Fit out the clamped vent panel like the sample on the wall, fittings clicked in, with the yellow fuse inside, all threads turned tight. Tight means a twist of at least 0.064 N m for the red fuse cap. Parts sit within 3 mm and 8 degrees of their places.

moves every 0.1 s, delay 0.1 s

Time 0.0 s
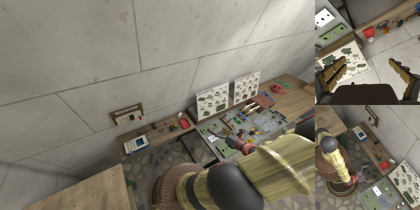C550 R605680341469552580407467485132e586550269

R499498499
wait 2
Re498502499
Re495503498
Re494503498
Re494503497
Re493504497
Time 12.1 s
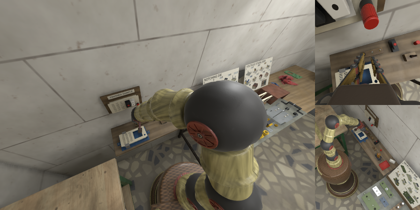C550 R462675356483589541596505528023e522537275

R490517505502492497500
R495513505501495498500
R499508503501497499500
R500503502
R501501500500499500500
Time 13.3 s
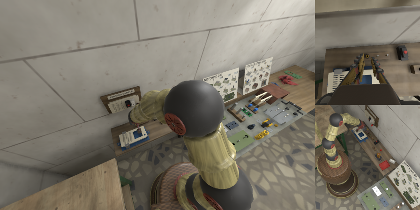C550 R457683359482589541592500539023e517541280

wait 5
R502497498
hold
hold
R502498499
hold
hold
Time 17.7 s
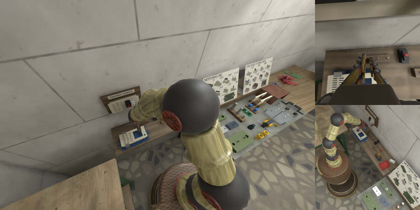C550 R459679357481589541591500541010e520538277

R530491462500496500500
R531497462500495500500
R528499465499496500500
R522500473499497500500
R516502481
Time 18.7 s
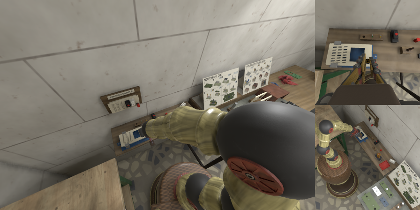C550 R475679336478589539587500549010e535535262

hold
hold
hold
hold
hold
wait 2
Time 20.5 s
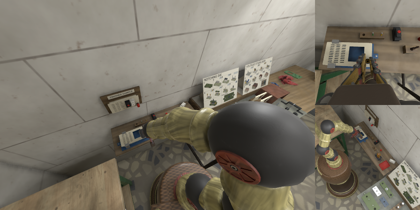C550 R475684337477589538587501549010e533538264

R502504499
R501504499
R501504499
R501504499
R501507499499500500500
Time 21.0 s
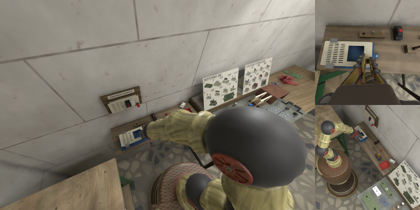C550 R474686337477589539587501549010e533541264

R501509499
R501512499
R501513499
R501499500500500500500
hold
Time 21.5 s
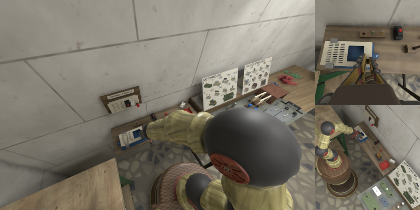C550 R473687338476589539587502549010e532541265

hold
R501499499500500500500
hold
hold
R501498499
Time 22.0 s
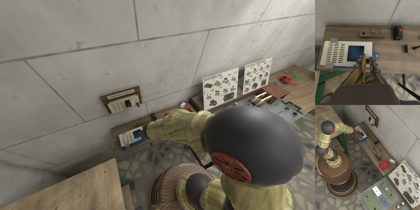C550 R475686337477589538587502549010e533540264

R501497499
R501496499
hold
hold
R501498499
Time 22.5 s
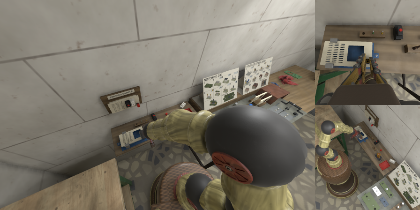C550 R475686336477590538587502549010e533540264

hold
hold
hold
R501498499500500500512
R501497499
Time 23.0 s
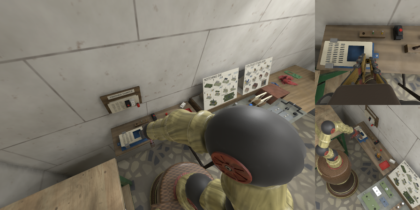C550 R475686337477589538587502549010e533540264

R501496499
hold
hold
hold
hold
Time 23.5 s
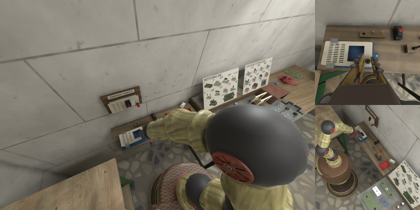C550 R475686337477590538587502549023e533539264

hold
R503487501
R504478506500500500495
R504483523
R504496540
R504502548500500499500
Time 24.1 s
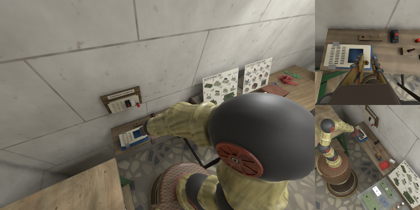C550 R475680344477589538587502549023e529533272

R504502548
R504501544
R504501540
R503504532
R501507521
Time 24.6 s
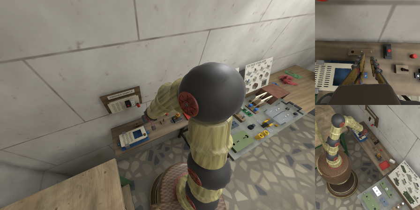C550 R476684365478590538587500549018e523536288

R501507511
R501504505
R501502502
hold
hold
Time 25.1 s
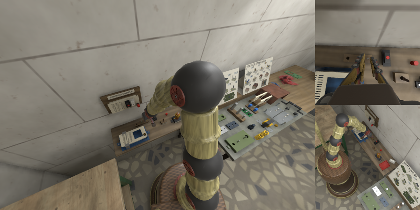C550 R476688370478590538587500549018e521538292

hold
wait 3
R500503501
R499508503
R499510504500499500500
R499508503
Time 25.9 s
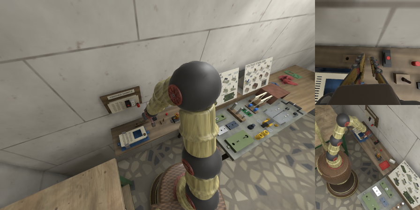C550 R475690371478590538587500549018e519540296

R500506501
R501503500
R501501500
Re502508498
Re502507497
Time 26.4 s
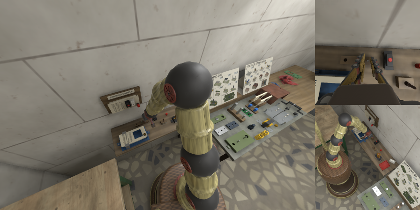C550 R475693372478590538587500549018e518541298

R501498499500500501482
Re502507496
Re502507496
Re502507497
R501499500
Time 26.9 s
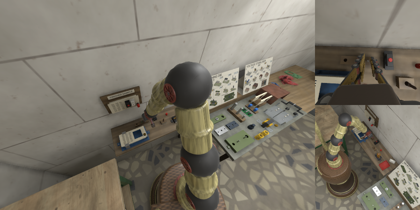C550 R475693372478590539587500549015e518541298

Re502507497
Re502507496
Re502507496
Re502507496
Re503507496
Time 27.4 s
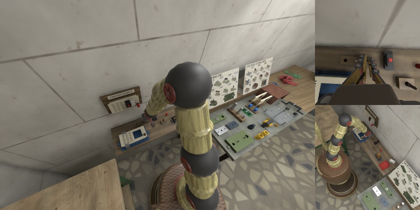C550 R475693372478590539587500549005e518541298

Re503507496
Re503507496
Re503507496
Re503507496
Re503507496
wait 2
R502494499
R502489499500500500500
R502487497
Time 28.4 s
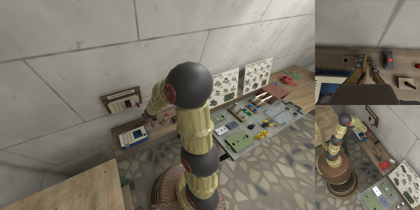C550 R475692372478590539587500549004e519541296

R504486491
R506485483499500500500
R505484473497500499500
R502483466496500498500
R499482459495500497500
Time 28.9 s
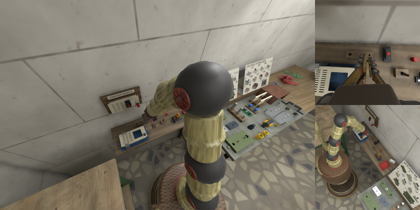C550 R476684362479591536587501549004e523535285

R497481454494500496500
R497482455493500496500
R497484459494500497500
R497488469495500498500
R498493478496500498500
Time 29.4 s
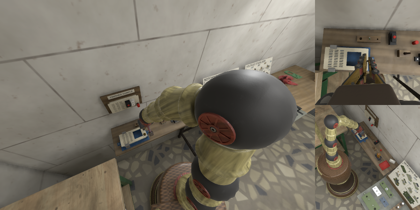C550 R475676342485595528587500549004e529530270

R500499487497500499500
R501503493e499503501
R501503497
R501501498
hold
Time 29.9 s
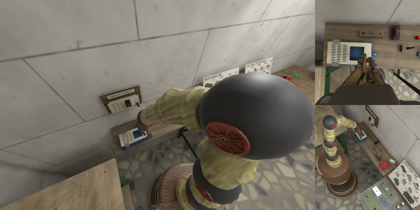C550 R474676338486596525587500549004e529530269

hold
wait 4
R501500500498500500500
R500502500496500501500
R500503500496500502500
R500502500
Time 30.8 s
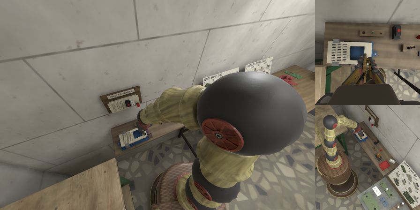C550 R474678338485597521587503549004e528530271

R501501499
R501499499
R501499500501500500500
R501499500503500501500
R501500498505500503500e504501495
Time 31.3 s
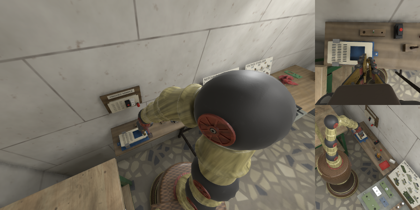C550 R474678338484596522587503549004e528531272

R503500497508500505500
R504500496509500505500
R504501496507500504500
R502503496505500503500
R501504497
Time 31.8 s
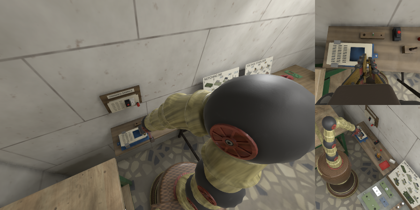C550 R475679337476591534587504550005e530530268

R501504498501500500500
R501505498
R501505499
R501504499
R501503499
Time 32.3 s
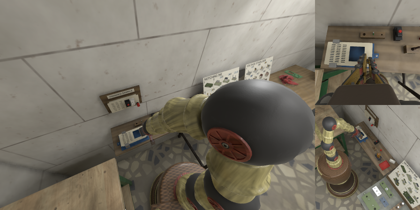C550 R475682337477591535587503550005e529532269

R501501499
R501500499
hold
hold
R501499499
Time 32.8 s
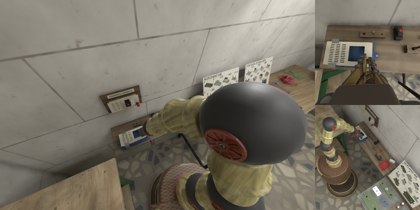C550 R474683337477591535587503550005e529533268

hold
hold
hold
R501498499
hold
hold
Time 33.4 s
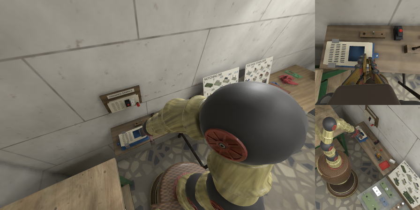C550 R475682337477591535587503550005e529532268

hold
R501499499500500500512
hold
R501500499
hold
hold
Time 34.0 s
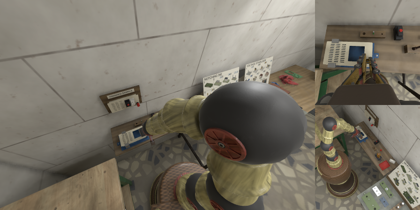C550 R475683337477591535587503550018e529533269

hold
hold
hold
hold
hold
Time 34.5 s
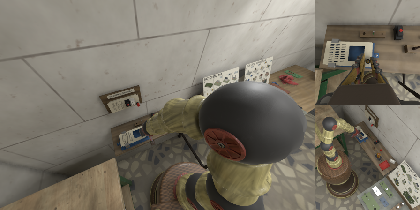C550 R475683337477591535587503550018e529533269

hold
hold
hold
hold
R503489499
R505481500500500500515
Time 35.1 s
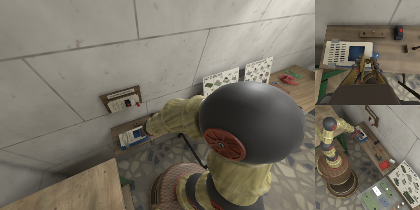C550 R475682337477591535587503550018e530532268

R509481510499501499500
R514486521
R517494533499501499500
R519502541499502499500e495508525
R519508545499502498500
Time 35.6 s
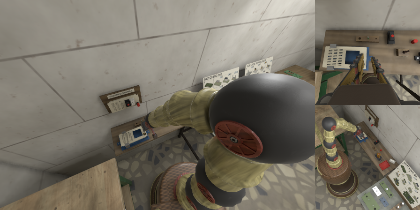C550 R480676347478592533588503548032e531530273

R519509545499501498500
R519508544499501498500
R520509543500502498500
R518508538500502498500
R515506531
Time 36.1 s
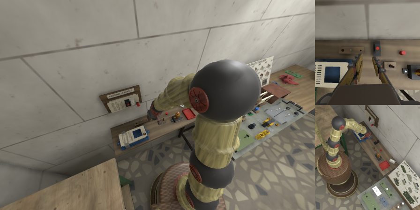C550 R490682372482593531589502545033e528536289

R510506522
R505506513
R502505506
R501503503
R501501500500500499500
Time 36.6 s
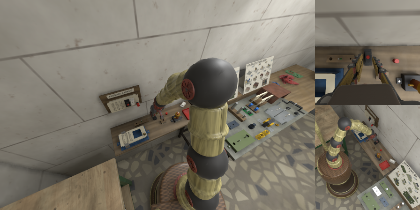C550 R492685380483593531589501545033e528538296

hold
hold
hold
hold
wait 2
R500505501500501501500e494500515
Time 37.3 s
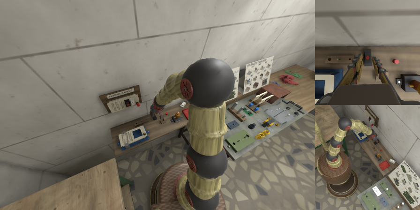C550 R492686380484594531589500545033e527539296

R499511503
R499512504
R500509501
R501501500
R501498499
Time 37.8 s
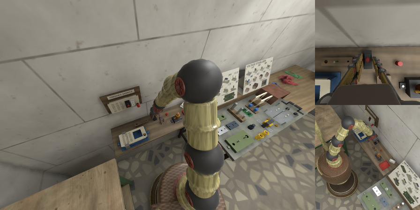C550 R492693381484594531590501544033e525542302

hold
R501498500500500500476
hold
hold
hold
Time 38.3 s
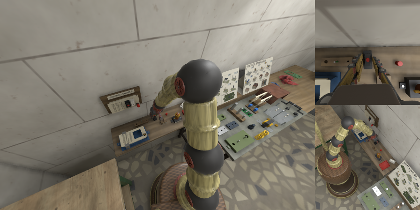C550 R492693381484594531590501544033e525542302

hold
hold
hold
hold
hold
